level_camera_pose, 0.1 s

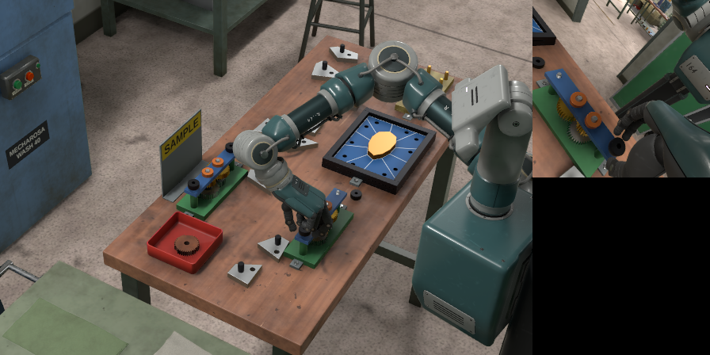R 119 1259 1321, 0 100 -2, 98 -1 -18, 32, tips 15 24 124, 24 70 125, 6 71 125, -10 40 62, -22 40 55. Base. Camera 1347, 2 65 76, 100 -3 0
R530815580500600498598499482032t500500500i500500500m500500500r500500500l500500500 B500500500

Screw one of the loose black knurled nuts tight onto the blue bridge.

R530815580501600498594500534032m501500500r500499503l501498503
